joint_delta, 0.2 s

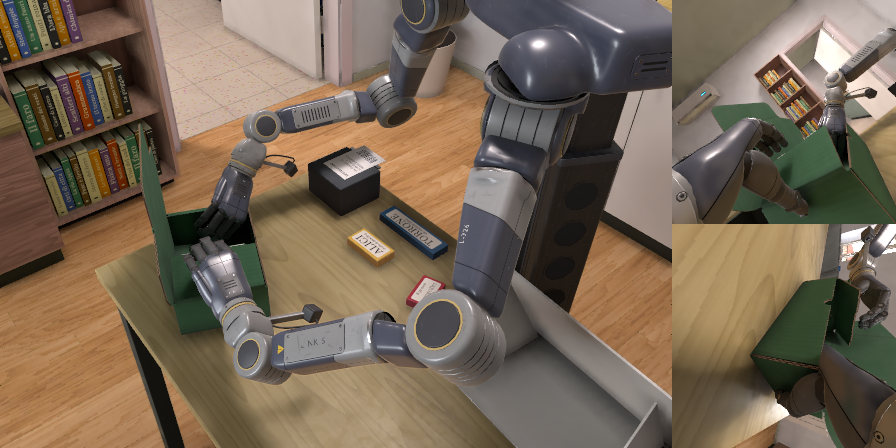R joints 64 26 -79 85 57 -50 -104, 532 -147 22, 67 -5 -74, -1 100 -8, 5, tips 12 37 123, 21 57 124, 4 58 124, -12 59 121, -27 57 109. L joints 51 61 -115 65 9 53 44, 519 73 122, 30 -75 -59, -15 57 -80, 76, tips 15 11 123, 21 -81 126, 4 -80 125, -12 -79 122, -27 -82 109. Torso joints 586. Base. Camera 447 888 903, -12 -75 -65, -98 17 -1

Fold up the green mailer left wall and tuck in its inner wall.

R507489494483514519460495t504513496i500495498m500499500r500501500l500500500 L496503499499498494501489t501499500i500512500m500512500r500512500l500513500 T499 B500500500
